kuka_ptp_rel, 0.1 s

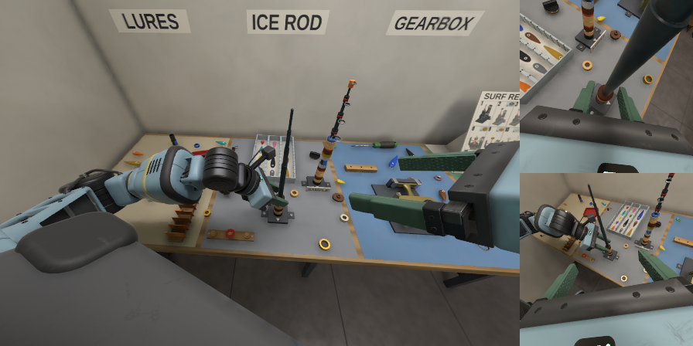R joints 119 47 -60 136 85 -67 33, 414 -51 332, 38 68 -63, 87 -49 0, 110. L joints 76 48 -54 128 50 -66 23, 496 115 104, 48 -49 -72, -71 -70 0, 42. Torso joints 362. Base. Head 26 46. Camera 202 35 505, 63 30 -72, 44 -90 0

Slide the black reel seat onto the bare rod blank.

L: PTP_REL {A1 -0.73, A2 2.20, A3 0.75, A4 1.75, A5 0.80, A6 0.54, A7 0.08}
